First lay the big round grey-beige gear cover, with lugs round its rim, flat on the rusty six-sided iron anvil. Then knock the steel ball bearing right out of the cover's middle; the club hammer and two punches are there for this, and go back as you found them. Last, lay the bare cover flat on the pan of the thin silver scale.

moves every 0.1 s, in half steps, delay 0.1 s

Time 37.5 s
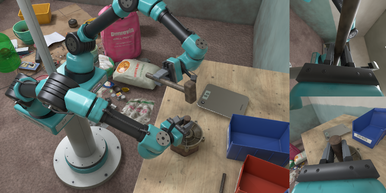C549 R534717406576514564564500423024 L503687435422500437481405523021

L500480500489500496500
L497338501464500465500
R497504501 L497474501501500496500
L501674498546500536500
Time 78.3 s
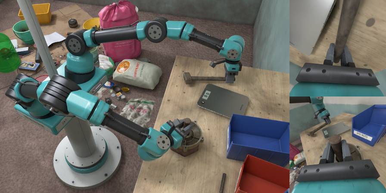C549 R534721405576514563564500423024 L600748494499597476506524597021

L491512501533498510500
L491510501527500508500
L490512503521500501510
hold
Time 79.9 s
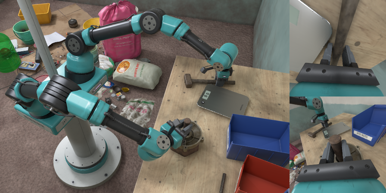C549 R534721405576514563564500423024 L587752495498600500506500600031

L500500500500500500469
hold
hold
hold
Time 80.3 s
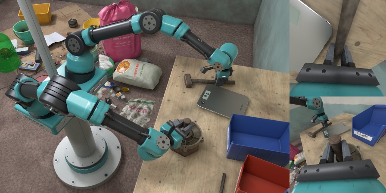C549 R534721405576514563564500423024 L587752495498600500506500600021

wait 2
L502498501496500500500
L502494501487500500500
L501490503479500499500
L501484503471500498500
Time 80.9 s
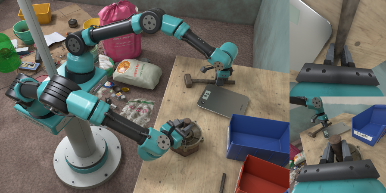C549 R534721405576514563564500423024 L587751495497600497505503600021

L499484502467502498500
L499482502465502498500
L499482504462502499500
L499482504462502499500
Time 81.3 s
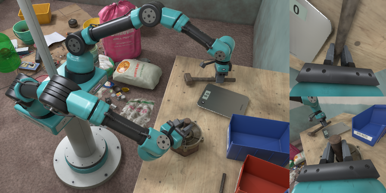C549 R534721405576514563564500423024 L587748496499597474506526597021

L499482504464502499500
L498482506464504499500
L499482508464502499500
L499482508466502500500
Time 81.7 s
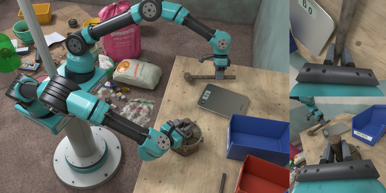C549 R534721405576514563564500423024 L587745497500586449508551586021

L497474508470504500500
L493464506477504500500
L491458507486502503500
L489454507493500506500
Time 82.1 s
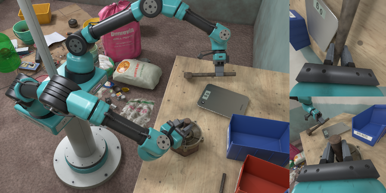C549 R534721405576514563564500423024 L586740498502573432511568573021

L492464505
L495480502499500508500
L497494501
hold
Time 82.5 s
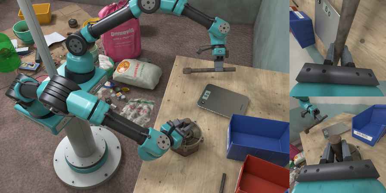C549 R534721405576514563564500423024 L585734499501571430511570571021

hold
L491490490498496516500
L484486481497492525500
L475482469495490530500
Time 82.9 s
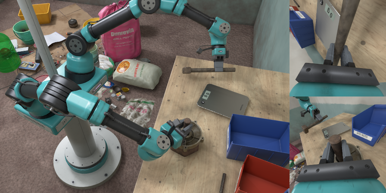C549 R534721405576514563564500423024 L584733497499570429505571570021

L471480464494488534500
L467476458495486537500
L465474457494486538500
L465474457494488538500
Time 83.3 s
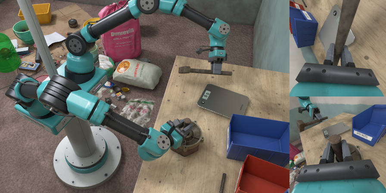C549 R534721405576514563564500423024 L577730489491567426482572567021

L465474462496488539500
L462472458496488539500
L462472458496490539500
L463474461496490539500
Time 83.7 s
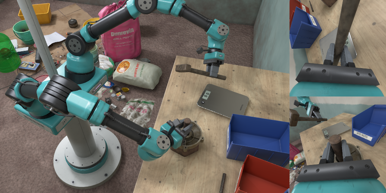C549 R534721405576514563564500423024 L570725479482561423457566562021

L461472462496490539500
L461472462498492540500
L462472465500492540500
L462472465500492540500
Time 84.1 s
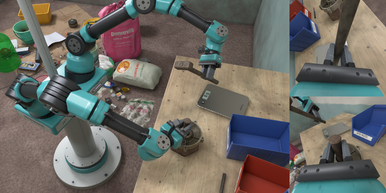C549 R534721405576514563564500423024 L562720471471554421436551558021

L462468465499492538500
L462470465501494539500
L461468466501496539500
L461470468503496539500
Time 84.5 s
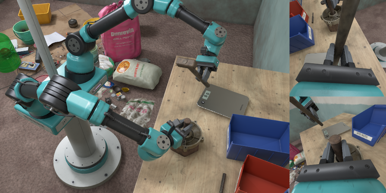C549 R534721405576514563564500423024 L553714463462547420421530554021

L460470470503496537500
L459468468503496537500
L460468470505498538500
L459468472506498536500
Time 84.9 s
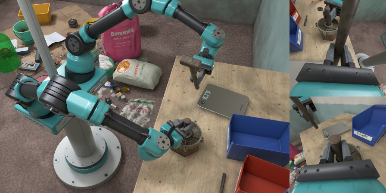C549 R534721405576514563564500423024 L545708456454538420414503552021

L459466472504498536500
L459466472506500536500
L460466475506500534500
L458466474506502534500
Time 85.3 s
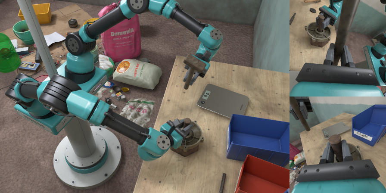C549 R534721405576514563564500423024 L536702450445530422417476549021

L460466477506502534500
L460468477508504535500
L459466478509504533500
L461466479510504531500
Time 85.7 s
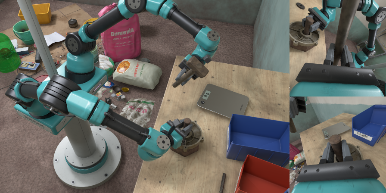C549 R534721405576514563564500423024 L527695444437521425427450547021

L460464481510504531500
L460466481508506531500
L460466481510506531500
L459466483510508529500
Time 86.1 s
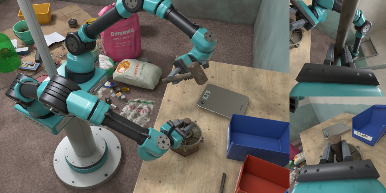C549 R534721405576514563564500423024 L518688440431511429445428542021

L459464485511508528500
L461466485511508528500
L462468486510508525500
L468472488508508520500
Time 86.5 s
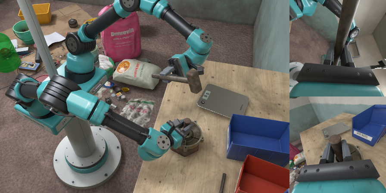C549 R534721405576514563564500423024 L509682436425503434467412534021

L477478492503506514500
L487486495500502506500
hold
L500496500491500495500
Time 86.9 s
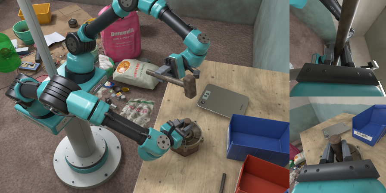C549 R534721405576514563564500423024 L505679435423499437477407530021

L502496501
L500496500492500493500
hold
hold
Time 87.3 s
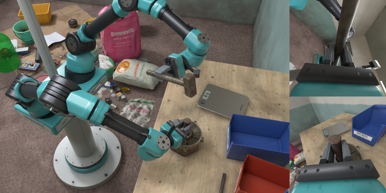C549 R534721405576514563564500423024 L505678435423499437475409532021

L500502500496500494500
L501528498499500497500
L501632496527500520500
L501734498557500547500
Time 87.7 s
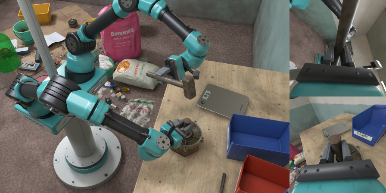C549 R534721405576514563564500423024 L505684434423500437476407529021

L500616500527500525500
L500378500462500469500
R499502502 L499350502463500467500
L499538502512500509500
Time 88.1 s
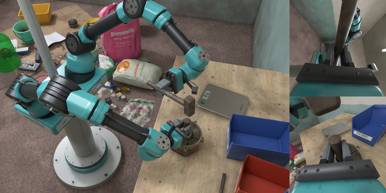C549 R534721405576514563564501423024 L505690434423500437480405524021

L503680499546500538500
L500526500504500506500
L500326500454498462500
L499412502482500485500
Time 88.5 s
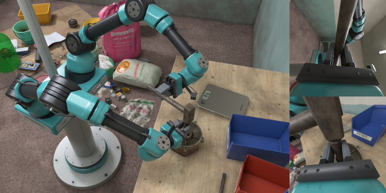C549 R534721405576514563564500423024 L505698434423500437484403519021

L497634501538502531500
L503650497537500533500
L499426502478500483500
L499336502467500469500
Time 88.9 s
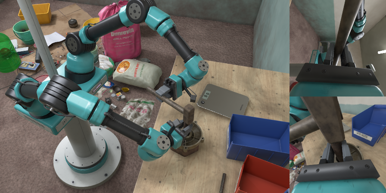C549 R534721405576514563564500423024 L505705434422499437488402516021

L497492501504500501500
L501682498549500540500
L500574500517500517500
L499344502457498467500
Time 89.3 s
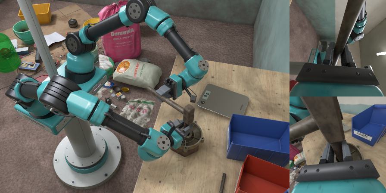C549 R534721405576514563564500423025 L505709434422500437493401509026

L499380502474498478500
L497590501527500520500
L503674497544500537500
L500476500491500495500
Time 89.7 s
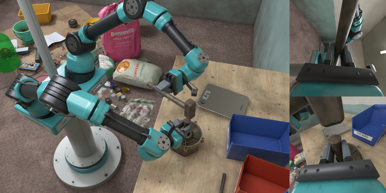C549 R534721405576514563564501423024 L505706434423500437492401510023

L500330500462500465500
L497452501494500493500
L500670500546500538500
L503616499529500526500
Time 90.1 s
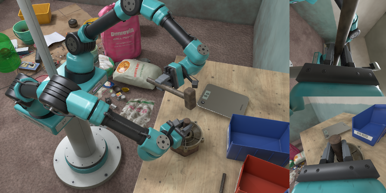C549 R534721405576514563564501423024 L505698434423501437484403518021

L499376502465500472500
L499354502468500471500
L497544501515500512500
R503502499 L501682498545500540500
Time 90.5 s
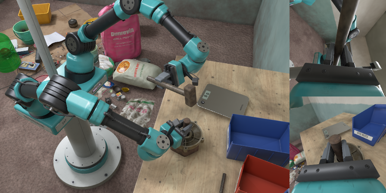C549 R534721405576514563564500423024 L505690434423501437479405524021

L499526502504500506500
R497500501 L500330500454498462500
L500414500480500484500
L498638499538500531500
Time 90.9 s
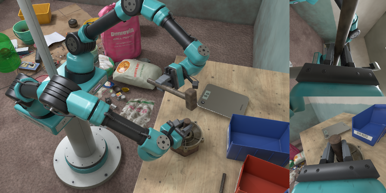C549 R534721405576514563564500423024 L505686434423500436477407528021

L503654499539500534500
L497428503478500483500
L499338502467500469500
L497496501497500497500
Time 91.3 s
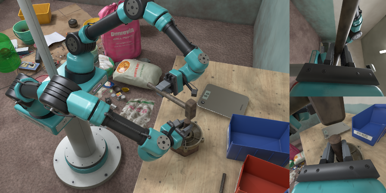C549 R534721405576514563564501423024 L505693434423500436482404521021

L501684498544500537500
L500578500516500519500
R497500501 L500348500456500464500
L499382502475500476500
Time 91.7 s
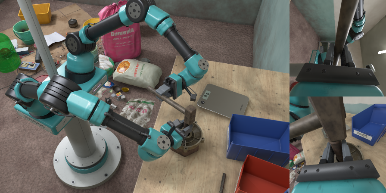C549 R534722405576514563564500423024 L505701434423499437487402517022

L497590501527500519500
L503676497546500536500
L497476501493500495500
L499330502461498466500
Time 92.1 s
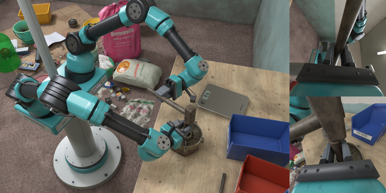C549 R534722405576515563564500423024 L505707434422500437489401513022

L499450502494500493500
L501672498546500538500
L501620498529500526500
L499380502467500475500
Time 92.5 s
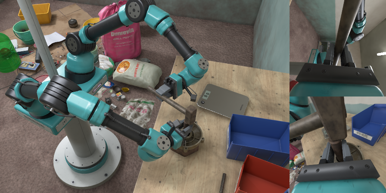C549 R534722405576514563564501423024 L505710434423499436492401512025

L499296502459500461500
L497370503462500469500
L500468500
L501500498496500500500
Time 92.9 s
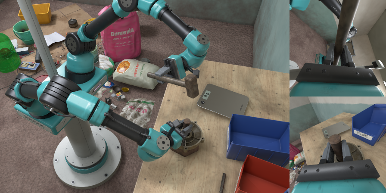C549 R534722405576514563564501423024 L505681435423501437473409531021

hold
L500496500
L496496500493500495500
R500500500 L488496504491500497500
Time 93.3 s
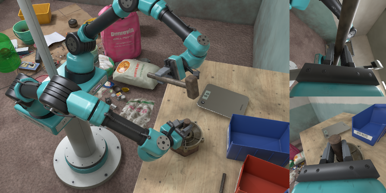C549 R534722405576514563564500423024 L505681434423501437474409531021

L485552505505500508500
L492672504539500534500
L498710499552502545500
L500522500501502503500
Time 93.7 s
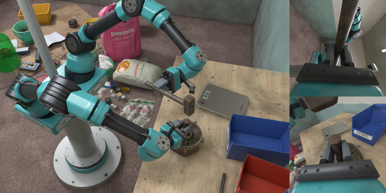C549 R534722405576514563564501423024 L503705435423499437491401512022

L500326500457500461500
L497408501486500486500
R500500500 L497634501539500532500
L503650499539500534500
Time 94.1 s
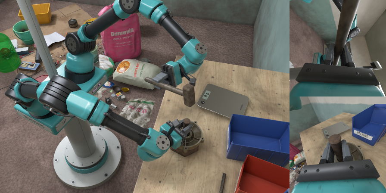C549 R534722405576514563564500423024 L503696435423500437483404522021

L499424502477500483500
L499336502465500468500
L497490501495500496500
R503502499 L501680498544500537500
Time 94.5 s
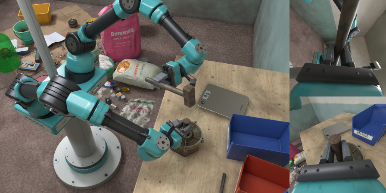C549 R534722405576514563564500423024 L503688435423500437478406527021

L501576498516500519500
L500342500456500463500
L499380502477500476500
L497590501527500520500
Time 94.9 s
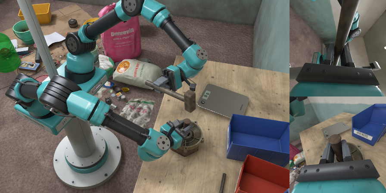C549 R534722405576514563564500423024 L503688435422499437478407529021

L503676497546500538500
L499476502491500495500
L499330502462498465500
L497450501494500493500
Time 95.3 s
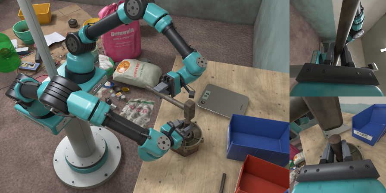C549 R534722405576514563564500423024 L503696435423498437483404524021

L501668498546500536500
L503620499529500526500
L499376502465500472500
L499352502472500473500
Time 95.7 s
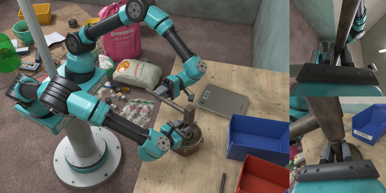C549 R534722405576514563564500423024 L503704435422498437489402516021

L497546501506500507500
L501684498543500539500
L500532500505500508500
R497500501 L499328502455500460500
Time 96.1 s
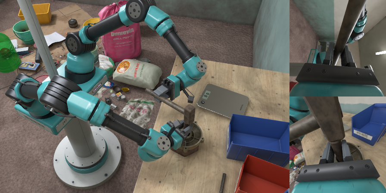C549 R534722405576514563564500423024 L503709435423498437491401514023

L499414502482500485500
L498638499536500528500
L503656497539500534500
L497428501478500485500
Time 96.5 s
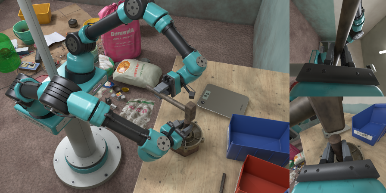C549 R534722405576514563564501423024 L503708435422498437492401512023

L497338501465500468500
L497498501496500494500
L503686499544500537500
L501580498518500520500
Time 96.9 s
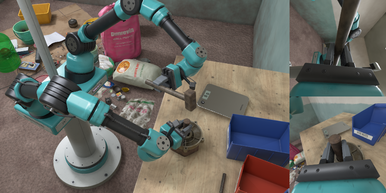C549 R534722405576514563564501423024 L503701435423500437487402516021

R499500502 L499344502454500462500
L499382504473500475500
R500500500 L497592501525500520500
L503678497544500537500
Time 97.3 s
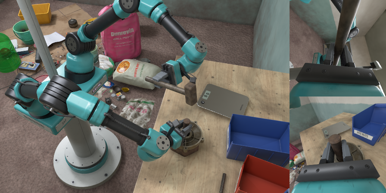C549 R534722405576514563564500423024 L503692435423500437481405524021

L500482500491500495500
L499330502458500463500
L497450501492500493500
L501672498546500536500
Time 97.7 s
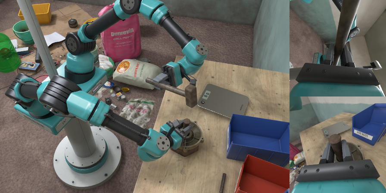C549 R534722405576514563564500423024 L503687435422499437477407529021

L503620499529500526500
L499378504465500474500
L498496499509500503500
hold
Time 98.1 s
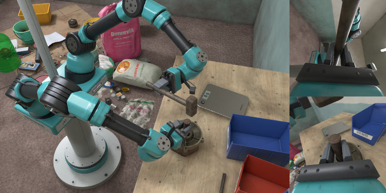C549 R533722405576514563564500423024 L503692435423499437482404522021

hold
hold
hold
L500486500495500496500
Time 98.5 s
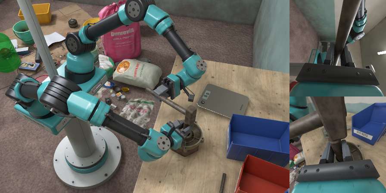C549 R534722405576515563564500423024 L503707435423499437491401512021

L500466500490500492500
L500442500482500485500
L500428500475500480500
L498424499473500480500
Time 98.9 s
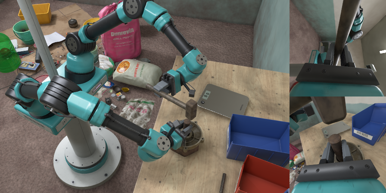C549 R534722405576514563564501423024 L503699435422500437486403517021

L498426499475500480500
L500436500478500483500
L500452500483500487500
L500474500488500491500
